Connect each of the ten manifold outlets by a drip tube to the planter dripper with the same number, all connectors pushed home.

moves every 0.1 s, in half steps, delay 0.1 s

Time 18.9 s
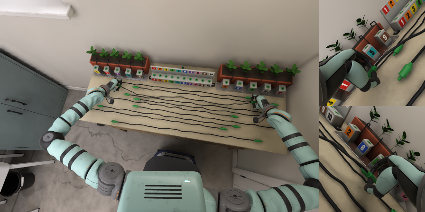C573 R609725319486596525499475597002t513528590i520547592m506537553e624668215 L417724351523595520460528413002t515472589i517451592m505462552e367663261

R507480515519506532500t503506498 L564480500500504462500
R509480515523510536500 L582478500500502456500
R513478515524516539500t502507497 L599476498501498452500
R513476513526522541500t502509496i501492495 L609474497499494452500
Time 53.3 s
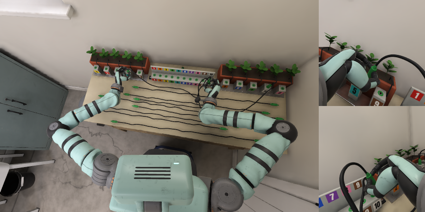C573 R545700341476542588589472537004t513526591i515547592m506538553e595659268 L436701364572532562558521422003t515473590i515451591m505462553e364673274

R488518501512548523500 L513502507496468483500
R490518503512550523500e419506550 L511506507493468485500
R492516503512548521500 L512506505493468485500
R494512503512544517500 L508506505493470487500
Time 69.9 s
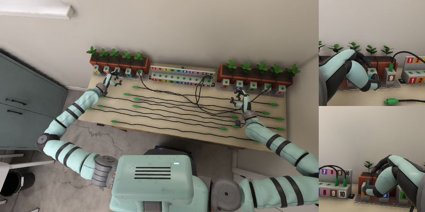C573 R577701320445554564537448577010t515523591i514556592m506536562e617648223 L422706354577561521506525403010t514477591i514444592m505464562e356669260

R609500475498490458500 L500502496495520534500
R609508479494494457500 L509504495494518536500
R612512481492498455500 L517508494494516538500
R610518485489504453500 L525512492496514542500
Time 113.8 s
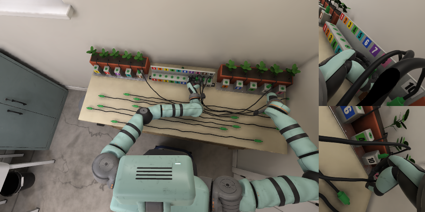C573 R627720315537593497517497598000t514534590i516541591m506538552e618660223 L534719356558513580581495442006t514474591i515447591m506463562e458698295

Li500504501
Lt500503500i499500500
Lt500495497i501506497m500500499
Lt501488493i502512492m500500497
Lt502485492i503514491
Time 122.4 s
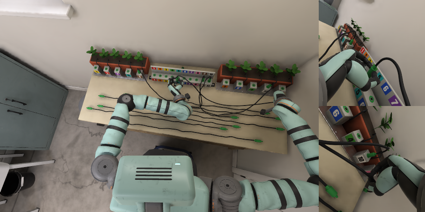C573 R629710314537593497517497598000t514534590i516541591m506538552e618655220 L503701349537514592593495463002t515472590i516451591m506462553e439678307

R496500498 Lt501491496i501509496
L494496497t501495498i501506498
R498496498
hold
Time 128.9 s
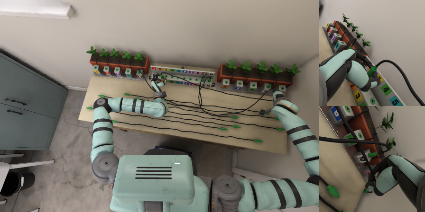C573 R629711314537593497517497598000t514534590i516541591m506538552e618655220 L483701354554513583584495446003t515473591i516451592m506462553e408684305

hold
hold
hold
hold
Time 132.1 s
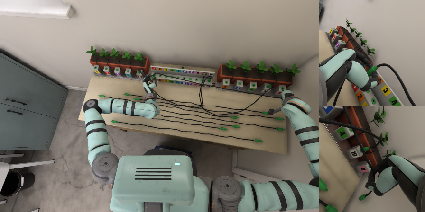C573 R636706313537593497517497598000t514534589i516541591m506538552e618653218 L472697351554513583584495446002t516472590i515452591m506462553e398680302

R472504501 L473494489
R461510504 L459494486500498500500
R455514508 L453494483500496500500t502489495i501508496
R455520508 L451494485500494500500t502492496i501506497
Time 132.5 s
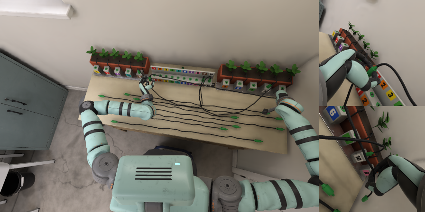C573 R629708314537593497517497598000t514534590i516541591m506538552e618654220 L466697349553513584585495447002t516472590i515452591m506462553e393679300

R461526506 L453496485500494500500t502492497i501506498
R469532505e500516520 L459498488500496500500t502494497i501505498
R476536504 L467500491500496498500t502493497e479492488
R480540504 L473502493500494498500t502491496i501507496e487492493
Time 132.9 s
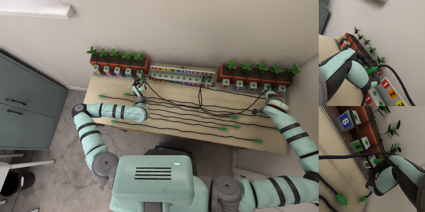C573 R621716316537593496517497598000t514534590i516541591m506538552e618658224 L456697346550513586587495450003t516473590i515451592m506462553e385676295

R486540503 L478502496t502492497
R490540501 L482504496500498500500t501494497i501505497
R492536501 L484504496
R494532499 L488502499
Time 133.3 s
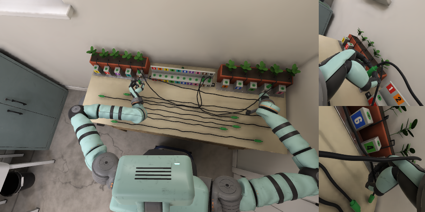C573 R619726317537593496517497598000t514534590i516541591m506538552e618663227 L452698346548513587588495452003t516472590i515451592m506462553e382676293

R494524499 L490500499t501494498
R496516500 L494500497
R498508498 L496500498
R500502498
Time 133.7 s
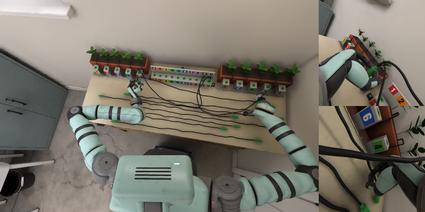C573 R619731317537593496517497598000t514534590i516541591m506538552e618666228 L451699346548513587588495452003t516473590i515451591m506462553e381676292

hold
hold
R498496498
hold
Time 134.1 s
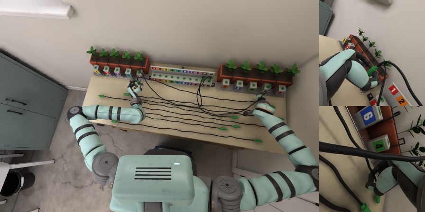C573 R619731317537593496517497598000t514534590i516541591m506538552e618666228 L451699346548513587588495452003t516473590i515451591m506462553e381676292

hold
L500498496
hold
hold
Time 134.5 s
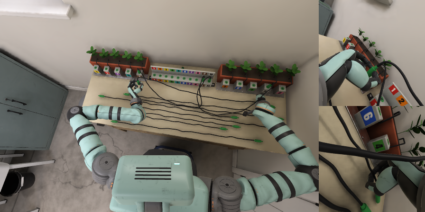C573 R619731317537593496517497598000t514534590i516541591m506538552e618666228 L451699346548513587588495452003t516473590i515451591m506462553e381676293

hold
Rt501504499i501496497m500500501
Rt500492506i498509505m500500502
Rt499478510i497526509m500499505
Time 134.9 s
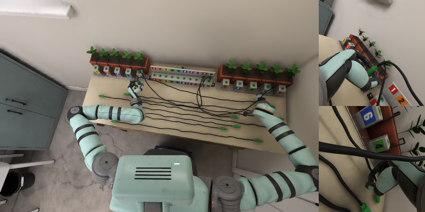C573 R619731317537593496517497598000t514533591i516542592m506538553e618666228 L451699346548513587588495452003t516473590i515451591m506462553e381676293

Rt498470509i497534508m500499507
Rt499475505i498528504m500500506
Rt500485501i499515501m500500505
hold
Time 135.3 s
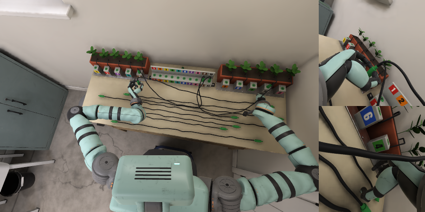C573 R619731317537593496517497598040t513504600i513576601m506537560e618666228 L451699346548513587588495452003t516472590i515451591m506462553e381676293

Rt500497500
Rt498499500 Lt500494497i501506497
Rt499499500
Rt501500500
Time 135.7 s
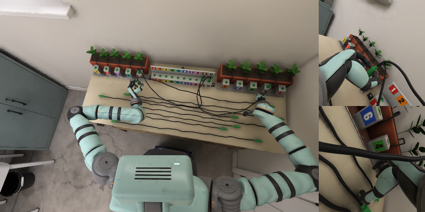C573 R619731317537593496517497598043t512501600i512577601m506537562e618666228 L451699346548513587588495452003t516472590i515451591m506462553e381676293

Rt501500500
R498494498
hold
R498494498
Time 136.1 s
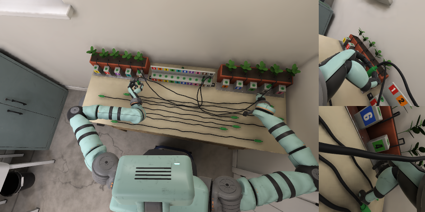C573 R619730317537593497517497598043t513501600i512577601m506537562e618666227 L451699346548513587588495452003t516472590i515451591m506462553e381676293

R498494498
hold
R500494498
R500492498
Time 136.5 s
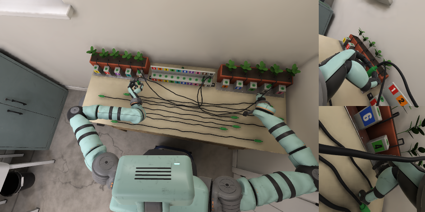C573 R619730317537593496517497598043t513501600i512577601m506537562e618665227 L451699346548513587588495452003t516472590i515451591m506462553e381676293

hold
R498494498
hold
R498494500
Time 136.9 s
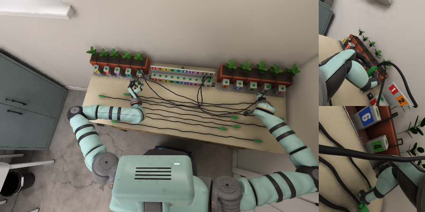C573 R619729317537593497517497598043t513501600i512577601m506537562e618665227 L451699346548513587588495452003t516472590i515451591m506462553e381676293

hold
R498494498
hold
R498494498
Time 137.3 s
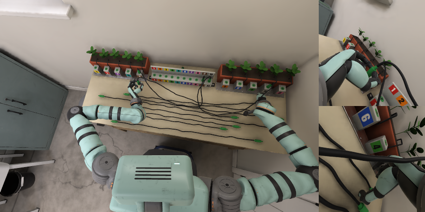C573 R619729317537593496517497598043t513501600i512577601m506537562e618665227 L451699346548513587588495452003t516472590i515451591m506462553e381676293

R498494498
R500490498
R506482497
R515474495
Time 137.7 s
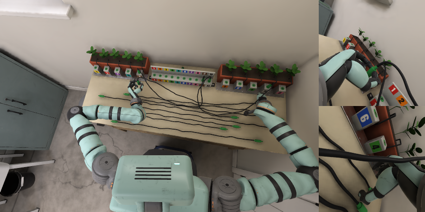C573 R619727317537593496517497598043t513501600i512577601m506537562e618664227 L451699346548513587588495452003t516472590i515451591m506462553e381676293

R525466494
R537466492
R545472490 Lt499494498
R539480490
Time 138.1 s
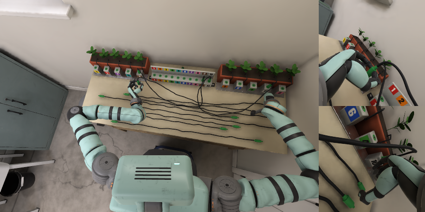C573 R627721316537593497517497598043t513501600i512577601m506537562e618660223 L451699346548513587588495452003t515472590i515451591m506462553e381676293

R519490494
hold
hold
hold
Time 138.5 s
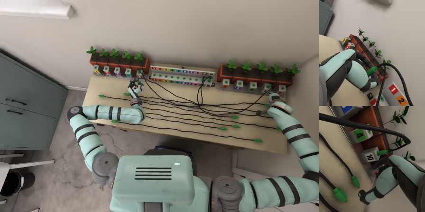C573 R630720315537593497517497598043t513501600i512577601m506537562e618659223 L451699346548513587588495452003t514472590i515451591m506462553e381676293

hold
hold
R500500496498506500500t500502498i500498497
R502504496494512501500t500507492i500492491
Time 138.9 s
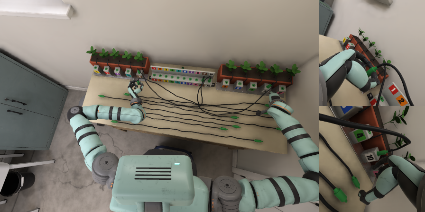C573 R630721315537593495519498598042t513502600i512577600m506537562e618659223 L451699346548513587588495452003t514472590i515451591m506462553e381676293

R502504496494514501500t501512491i501489491
R502504496496512502500t501511493i501489494
R502504496496512500500t501509497i501490498
R502504496496512500500t501510499i501490500
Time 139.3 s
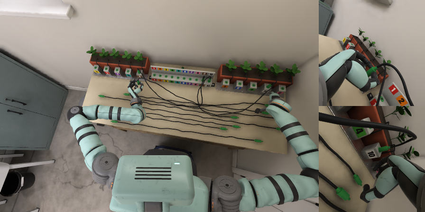C573 R631722314535593488529502596023t514514591i513563592m506537562e618661226 L451699346548513587588495452003t514472590i515451591m506462553e381676293

R502502496496510502500t501509500i501495500
R502502496496508502500t500505500i500497500
R502502496496508500500t499498499i500497498
R500500496498508500500t499495500i500498500 Lt502494498
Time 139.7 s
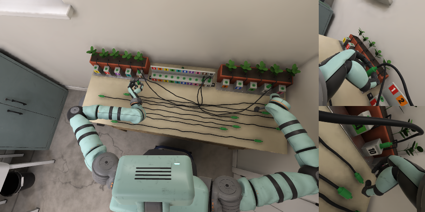C573 R632724314533593482535505593013t514521591i514557591m506537562e618662228 L451699346548513587588495452003t514472590i515451591m506462553e381676293

R500500496498506500500t500501500
R500500498498504500500t501503500
R500498498498504500500t501504500
R500498498t501504498i501495498
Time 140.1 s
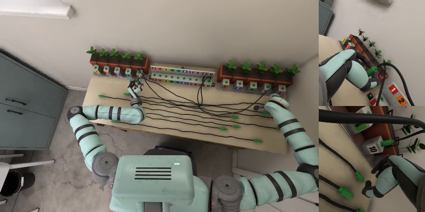C573 R632724313532592480539507592012t514522591i514556592m506537562e618663229 L451699346548513587588495452003t515473591i515451591m506462553e381676293

Rt500501500i500499500
R498496498i500501500
hold
Ri500501500
R498500498
R498518498
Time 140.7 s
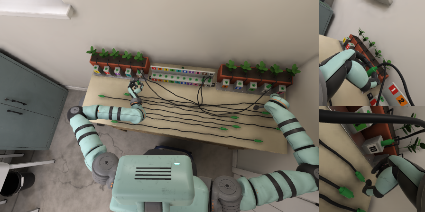C573 R632725313532592479539507592011t514523591i515556591m506537562e618663229 L451699346548513587588495452003t515473591i515451591m506462553e381676293

R498536498500500502500
R498538498
R498528498
R498516498
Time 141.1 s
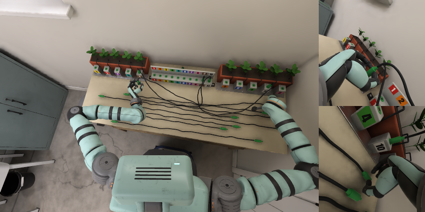C573 R632731313532593479539507592011t514523591i515556591m506537562e617666230 L451699346548513587588495452003t515473591i515451591m506462553e381676293

R498506498t500503500i500497500 L498496498
R496500498t500505500i500495500
hold
Ri500495501
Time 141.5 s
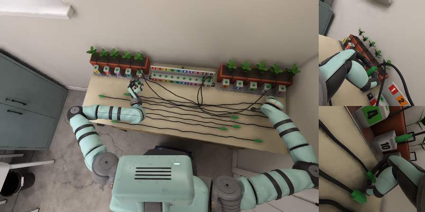C573 R632734313532593479539507592006t514526591i515553591m506537562e617667230 L451699346548513587588495452003t515473591i515451591m506462553e381676293

Ri501495501
Rt500500499i500498499
Rt501506496i501494496m500500498
Rt502511493i502490493m500500497
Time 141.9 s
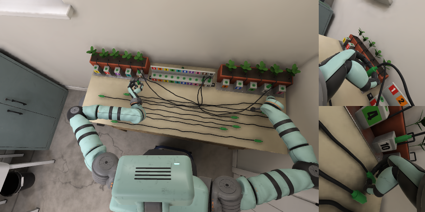C573 R632734313532593479539507592004t514526591i515550592m506537562e617667230 L451699346548513587588495452003t515473591i515451591m506462553e381676293

Rt502510495i502491495
Rt501506498i501493497m500500497
Rt500504499i501494498
Rm500500497
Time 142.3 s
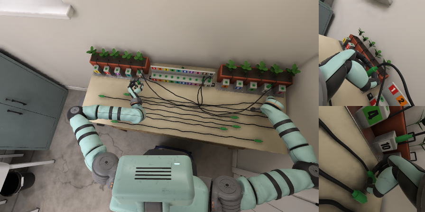C573 R632734313531593479539507592002t515528589i515550591m506537558e617667230 L451699346548513587588495452003t515473591i515451591m506462553e381676293

hold
Rm500500497
hold
R500490498504494504500 L500496498502498500500
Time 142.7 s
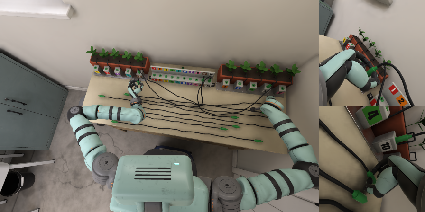C573 R632734313532593479539507592003t515528590i515549591m506537555e617667230 L451699346548513587588495452003t515473591i515451591m506462553e381676293

R500482498511488513500m500501498 L502496498504498500500
R502474496518482522500 L508492501508498499500
R504466496524480526500t500505498 L514488501508496499500
R504456500529482531500t501507498i502492496 L526484505508496499500
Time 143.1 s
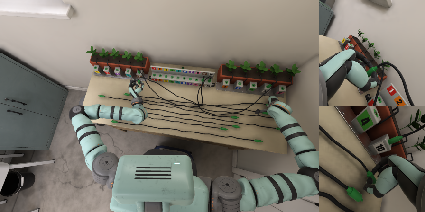C573 R632730313519598494527501596003t515528590i515549591m506538553e619662223 L453698346546509588589496454003t515473591i515451591m506462553e384678294

R506450505535486534500t501508497i502491495 L537478510506496501500
R508450505539494534500t501510496i502490494 L549474513504496502500
R509448507541500532500t501511495i501489493 L559472514502496502500e563494536
R511450507541508530500t502512494i502488492 L565472512e571490535
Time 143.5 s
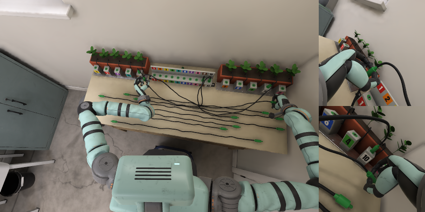C573 R633719316495597522524480595002t514528590i518549591m506538553e619657215 L463693350543507590590499457003t515473591i515451591m506462553e395678301

R511454507541514530500 L571474511498498502500
R512458505541516528500t503513494i499487492 L573478509496498504500
R512462505540520526500 L574482507496500504500
R512466503540524526500 L574488505494500501500t502493497
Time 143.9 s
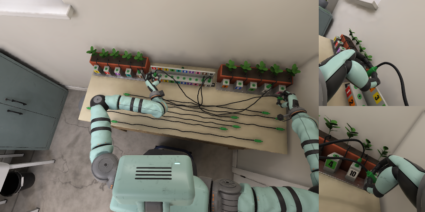C573 R636710319480583552542459581002t515528590i515549591m506538553e619660209 L480689352542510590591500458003t515473591i515451591m506462553e412677307

R510468501540524526500 L574492503494500501500t502491496i501508496e575496511
R512470499538526526500 L572496501492502503500t502490495i502509495e574498507
R512474501536528526500 L570500499492502503500t502489494i502510494e570506501
R508480501536528526500e497554490 L566506499494502503500t502488494i503511494e567514497
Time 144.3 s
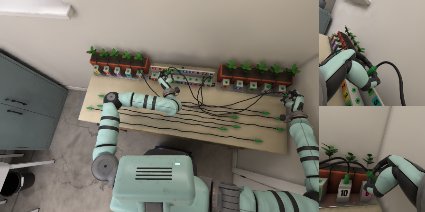C573 R639703320479561576565450558002t515528590i515549591m506538553e619669204 L497689354542516590591499458002t515472590i515451591m506462553e428676309

R508482499536530526500e495556493 L564510498494502503500t502487493i503513493e565518492
R510486499533532527500e494552501 L563514496492502503500e561522490
R510486501531532527500e493548507 L559518494492504501500i497513492e558524486
R508490501527534527500t501511496i502488493e493546513 L555522495494504501500i502513492e552526483
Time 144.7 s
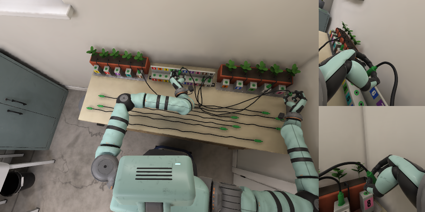C573 R642700321489536593585455528002t515528590i515549591m506538553e618679203 L511693353542522588590499457002t516471589i515451592m506462553e442680307

R506496501525534529500t501506498i502492495e492544519 L549526495494504501500
R506500501521536530500t501505499i501493496 L541530494496504502500
R506502503517538530500 L535530495496504502500
R504506504513538531500 L528530499t501489495i502511493
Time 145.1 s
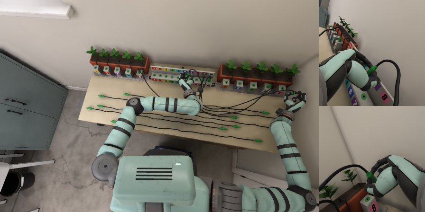C573 R645700322509521597596474496003t514527591i516549591m506538553e617687208 L522700353544526586589499455002t516471589i515451592m506462553e451685303

R503510506507538533500 L522530500498504500500t501491496i502510494
R501510506501534530500 L514526501t501492497i501509495
R497510506497530526500t502508497i501492496 L506520503500504500500t502493498
R497506506498522520500t501507497i500494496 L502514502t502495498i500507496
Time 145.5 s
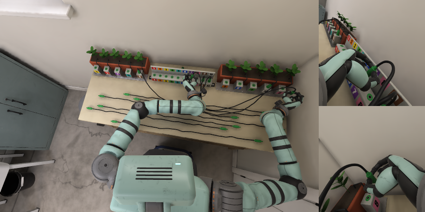C573 R647703323529523593596497471003t514527591i516549591m506538553e615692217 L526706354546527585588499453002t515472590i517451592m506462553e455691300

R498504504499516514500 L500508502502502498500
hold
hold
hold
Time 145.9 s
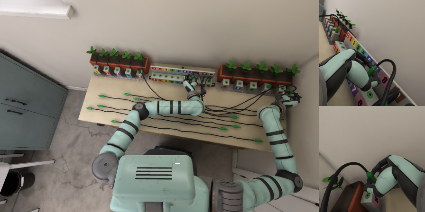C573 R647705324534526590593502464003t514527591i515549591m506538553e614693220 L526708354547526585588498452003t516473590i516451592m506462553e455692299

hold
hold
L496496498
L494496497
hold
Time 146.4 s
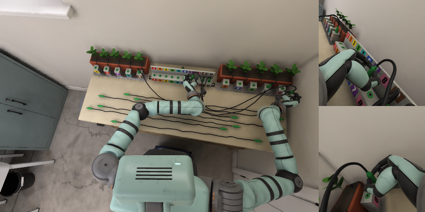C573 R647705324534526590593502464003t514527591i515549591m506538553e614693220 L526708354547526585588498452003t516473590i515451592m506462553e454692299

hold
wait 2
R500502518500500502500 L512504501508500497500
R500508536502500504500 L524512504519500494500
R500516542504500504500 L527518507521500492500t500493497
